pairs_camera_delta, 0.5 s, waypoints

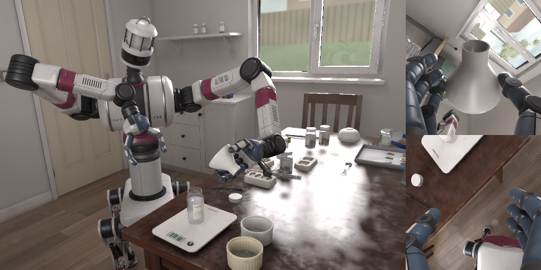R -192 68 1078, 40 91 -10, -91 38 -16, 93, tips 0 -56 145, 23 55 147, 0 55 146, -23 55 147. L 69 72 888, -72 15 -68, 39 -72 -57, 77, tips 0 44 147, 23 -56 147, 0 -51 147, -23 -46 154. Camera 1284, -4 -96 -27

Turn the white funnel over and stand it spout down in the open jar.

R: position x=+0 y=+0 z=+0 grip=+1 thumb thumb_x=+0 thumb_y=-1 thumb_z=+0 index index_x=+0 index_y=+0 index_z=-1 middle middle_x=+0 middle_y=+0 middle_z=+0 ring ring_x=+0 ring_y=+1 ring_z=+0 | L: position x=-56 y=+17 z=+5 rotation rx=+21.5 ry=+1.8 rz=+26.0 grip=-4 thumb thumb_x=+0 thumb_y=-3 thumb_z=+0 index index_x=+0 index_y=+0 index_z=+0 middle middle_x=+0 middle_y=+0 middle_z=+0 ring ring_x=+0 ring_y=+6 ring_z=+0
